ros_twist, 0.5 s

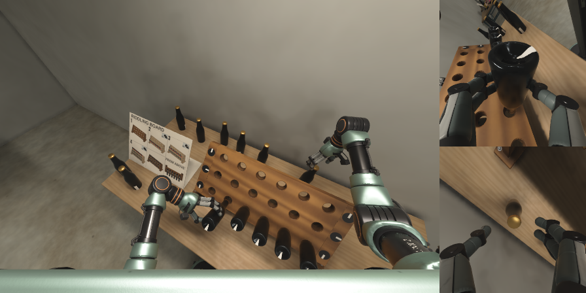R 536 -457 223, 0 0 -100, -25 97 0, 74, tips 0 -46 146, 12 45 147, -12 44 146. L 315 22 191, -29 -83 -48, -39 56 -73, 47, tips 0 32 145, 12 -31 147, -12 -32 147. Base. Head 0 52. Camera 130 -1 862, 62 0 -78, 0 -100 0

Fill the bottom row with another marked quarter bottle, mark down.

right_twist: {linear: {x: -0.003, y: 0.009, z: -0.125}, angular: {x: 0.00, y: 0.00, z: 0.00}}
right_gripper: {position: 0.074}
right_thumb: {thumb_x: 0.000, thumb_y: 0.000, thumb_z: 0.000}
right_index: {index_x: 0.000, index_y: 0.000, index_z: 0.000}
right_middle: {middle_x: 0.000, middle_y: 0.000, middle_z: 0.000}
left_twist: {linear: {x: 0.053, y: -0.029, z: -0.048}, angular: {x: -0.03, y: -0.03, z: -0.02}}
left_gripper: {position: 0.032}
left_thumb: {thumb_x: 0.000, thumb_y: 0.000, thumb_z: 0.000}
left_index: {index_x: 0.000, index_y: 0.000, index_z: 0.000}
left_middle: {middle_x: 0.000, middle_y: 0.000, middle_z: 0.000}
cmd_vel: {linear: {x: 0.000, y: 0.000}, angular: {z: 0.000}}
head: {pan: 0.00, tilt: 0.00}
